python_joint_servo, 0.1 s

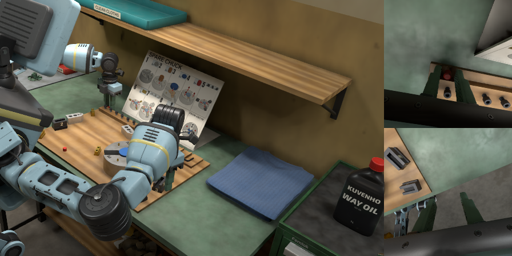R joints 147 78 -95 111 -78 107 -147, 420 -433 161, 0 0 -100, 2 -100 0, 45. L joints 126 34 -100 70 96 -85 47, 633 265 27, 0 0 -100, 21 -98 0, 26. Torso joints 352. Base. Camera -164 -1168 893, 58 64 -50, 78 -62 11
right.servo_j([2.566, 1.365, -1.665, 1.929, -1.353, 1.868, -2.568])
right.gripper.move(0.045)
left.servo_j([2.205, 0.601, -1.739, 1.220, 1.683, -1.487, 0.815])
left.gripper.move(0.026)
torso.move(0.352)
base.move(0.000, 0.000, 0.000)

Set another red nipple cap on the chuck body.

left.gripper.move(0.000)
